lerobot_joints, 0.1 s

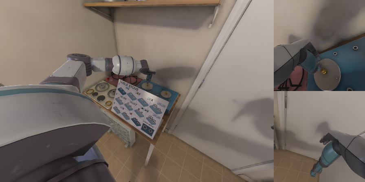R joints 87 64 -81 115 -126 68 -124, 672 -286 247, 0 0 -100, 100 0 0, 119, tips 21 -14 152, 30 130 154, 6 130 155. L joints 80 68 -86 89 52 -51 57, 743 529 114, 1 -1 -100, -94 -34 0, 3, tips 17 -43 151, 23 -79 155, 9 -54 92. Torso joints 560. Base. Head 45 42. Camera 98 61 687, 53 52 -67, 71 -71 0
{"right_j1.pos": 86.9, "right_j2.pos": 64.1, "right_j3.pos": -81.1, "right_j4.pos": 115.0, "right_j5.pos": -125.6, "right_j6.pos": 67.9, "right_j7.pos": -123.6, "right_grip.pos": 100, "right_thumb_x.pos": 21.3, "right_thumb_y.pos": -13.6, "right_thumb_z.pos": 151.9, "right_index_x.pos": 30.0, "right_index_y.pos": 129.6, "right_index_z.pos": 153.6, "right_middle_x.pos": 5.7, "right_middle_y.pos": 130.3, "right_middle_z.pos": 154.5, "left_j1.pos": 79.8, "left_j2.pos": 67.5, "left_j3.pos": -86.0, "left_j4.pos": 89.3, "left_j5.pos": 51.7, "left_j6.pos": -51.2, "left_j7.pos": 56.6, "left_grip.pos": 3, "left_thumb_x.pos": 17.0, "left_thumb_y.pos": -42.9, "left_thumb_z.pos": 151.2, "left_index_x.pos": 23.3, "left_index_y.pos": -78.7, "left_index_z.pos": 154.6, "left_middle_x.pos": 8.7, "left_middle_y.pos": -54.1, "left_middle_z.pos": 91.9, "t1.pos": 560.3, "forward.pos": 0.0, "left.pos": 0.0, "turn_left.pos": 0.0, "pan.pos": 45.0, "tilt.pos": 42.0}

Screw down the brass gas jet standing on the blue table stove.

{"right_j1.pos": 86.9, "right_j2.pos": 64.2, "right_j3.pos": -81.1, "right_j4.pos": 115.2, "right_j5.pos": -125.6, "right_j6.pos": 68.0, "right_j7.pos": -123.6, "right_grip.pos": 100, "right_thumb_x.pos": 21.2, "right_thumb_y.pos": -13.5, "right_thumb_z.pos": 151.9, "right_index_x.pos": 30.0, "right_index_y.pos": 129.5, "right_index_z.pos": 153.6, "right_middle_x.pos": 5.7, "right_middle_y.pos": 130.2, "right_middle_z.pos": 154.5, "left_j1.pos": 79.5, "left_j2.pos": 67.3, "left_j3.pos": -85.8, "left_j4.pos": 91.2, "left_j5.pos": 50.0, "left_j6.pos": -52.5, "left_j7.pos": 59.0, "left_grip.pos": 5, "left_thumb_x.pos": 26.0, "left_thumb_y.pos": -38.9, "left_thumb_z.pos": 152.2, "left_index_x.pos": 23.8, "left_index_y.pos": -78.4, "left_index_z.pos": 154.5, "left_middle_x.pos": 8.7, "left_middle_y.pos": -54.2, "left_middle_z.pos": 92.1, "t1.pos": 560.1, "forward.pos": 0.0, "left.pos": 0.0, "turn_left.pos": 0.0, "pan.pos": 45.0, "tilt.pos": 42.0}
